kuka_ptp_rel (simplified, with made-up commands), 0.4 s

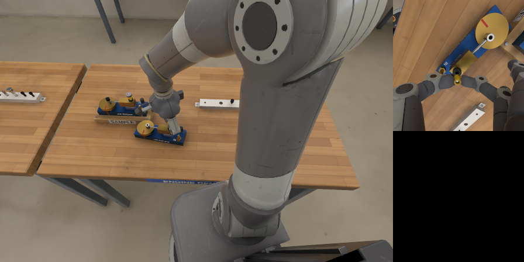R joints 15 9 34 128 -20 51 -2, 444 120 100, 2 2 -100, 98 21 2, 9, tips 0 -19 158, 30 101 173, 0 13 160, -30 101 173. Torso joints 745. Base. Camera 7 137 720, 51 -15 -85, -28 -96 0

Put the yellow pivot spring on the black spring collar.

PTP_REL {A1 -0.12, A2 0.34, A3 -0.09, A4 0.10, A5 -0.17, A6 -0.45, A7 0.38}
GRIP(0.0)
